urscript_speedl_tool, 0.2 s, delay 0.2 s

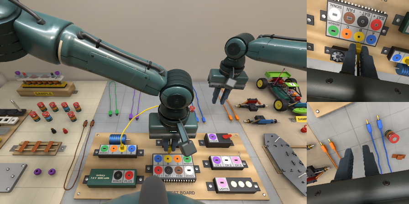R 246 385 421, 0 100 -1, -99 0 13, 19. L 47 388 229, 1 100 0, -100 1 0, 10. Base. Head 0 43. Camera 1294, 0 68 73, 100 0 0

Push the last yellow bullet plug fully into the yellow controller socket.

speedl(in_tool([0.000, 0.000, 0.000, 0.00, 0.00, 0.00]), a=5) # right
rq_move(211) # right
speedl(in_tool([0.003, 0.003, 0.048, 0.00, 0.06, 0.00]), a=5) # left
rq_move(255) # left
set_base([0.000, 0.000, 0.00])
set_head([0.00, 0.00])
